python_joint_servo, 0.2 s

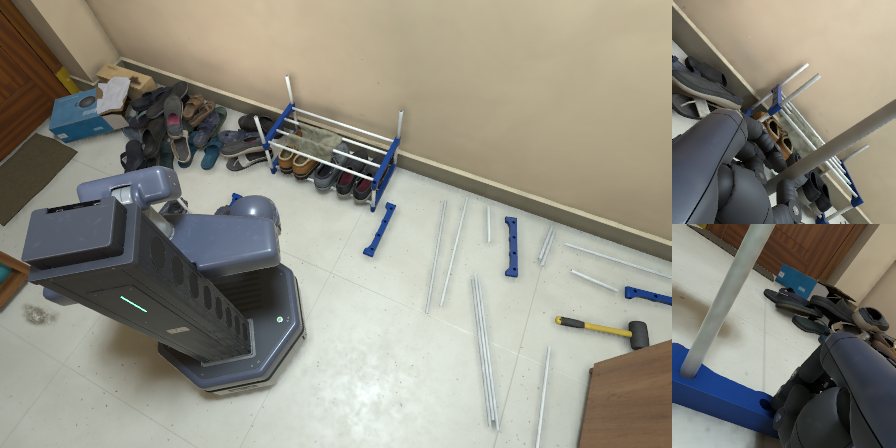R joints -26 23 16 22 107 -33 -130, 497 71 30, 25 41 -88, 62 62 47, 0, tips 21 44 81, 17 51 125, 6 44 75, -10 40 67, -22 39 60. L joints 50 3 -25 70 94 -87 -17, 419 119 290, -15 -99 2, -99 15 -2, 0, tips 18 -36 106, 19 -59 108, 6 -44 64, -9 -41 57, -21 -40 52. Torso joints 17. Base. Camera -473 -378 1586, 48 -4 -88, -18 -98 -5
right.servo_j([-0.459, 0.407, 0.284, 0.388, 1.873, -0.582, -2.261])
right.gripper.move(0.000)
right.move_thumb(0.021, 0.044, 0.081)
right.move_index(0.017, 0.051, 0.125)
right.move_middle(0.006, 0.044, 0.075)
right.move_ring(-0.010, 0.040, 0.067)
right.move_little(-0.022, 0.039, 0.060)
left.servo_j([0.868, 0.059, -0.434, 1.224, 1.633, -1.527, -0.299])
left.gripper.move(0.000)
left.move_thumb(0.018, -0.036, 0.106)
left.move_index(0.019, -0.059, 0.108)
left.move_middle(0.006, -0.044, 0.064)
left.move_ring(-0.009, -0.041, 0.057)
left.move_little(-0.021, -0.040, 0.052)
torso.move(0.017)
base.move(0.000, 0.000, 0.000)

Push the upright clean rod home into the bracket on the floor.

right.servo_j([-0.450, 0.430, 0.299, 0.318, 1.882, -0.574, -2.309])
right.move_index(0.014, 0.057, 0.126)
right.move_middle(0.006, 0.043, 0.075)
right.move_little(-0.022, 0.038, 0.060)
left.servo_j([0.869, 0.053, -0.431, 1.251, 1.628, -1.528, -0.275])
left.move_thumb(0.020, -0.055, 0.093)
left.move_index(0.022, -0.041, 0.095)
left.move_middle(0.006, -0.044, 0.063)
left.move_ring(-0.010, -0.041, 0.056)
left.move_little(-0.021, -0.041, 0.052)
torso.move(0.016)
